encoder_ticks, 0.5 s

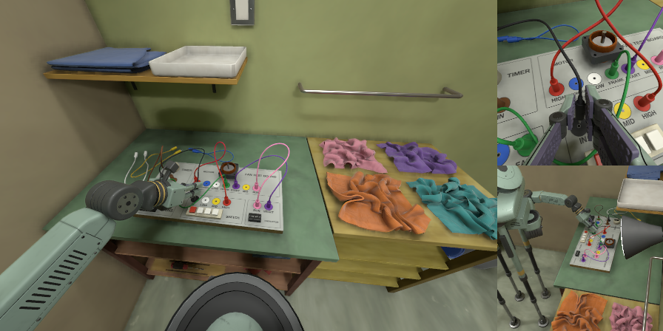R joints -109 89 82 138 77 49 9, 620 99 76, 60 -44 -67, -59 -81 0, 13. Torso joints 558. Base. Camera 237 -15 513, 72 -13 -69, -18 -98 0
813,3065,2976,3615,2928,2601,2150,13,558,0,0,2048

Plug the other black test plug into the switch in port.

808,3058,2987,3614,2934,2599,2160,11,558,0,0,2048
